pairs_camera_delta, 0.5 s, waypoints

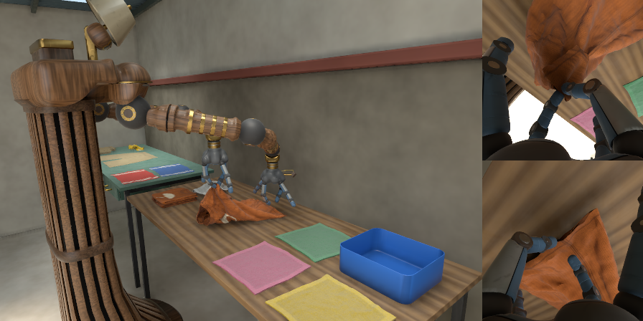R 169 213 1702, 3 98 22, -78 16 -60, 37, tips 0 -28 179, 146 0 157, 0 28 179, -145 0 158. L -118 115 1519, 4 98 22, 79 -16 59, 0, tips 0 10 176, 116 0 177, 0 -10 175, -115 0 177. Base. Camera 649, -4 -98 -22

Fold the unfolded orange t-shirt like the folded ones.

R: position x=+0 y=+27 z=+5 rotation rx=+2.2 ry=+0.6 rz=-3.1 grip=+1 thumb thumb_x=+0 thumb_y=+0 thumb_z=+0 index index_x=+0 index_y=+0 index_z=+0 middle middle_x=+0 middle_y=+0 middle_z=+0 ring ring_x=+0 ring_y=+0 ring_z=+0 | L: position x=+0 y=+0 z=+0 grip=-1 thumb thumb_x=+0 thumb_y=-15 thumb_z=-10 index index_x=+0 index_y=+0 index_z=+0 middle middle_x=+0 middle_y=+22 middle_z=-16 ring ring_x=-1 ring_y=+0 ring_z=+0
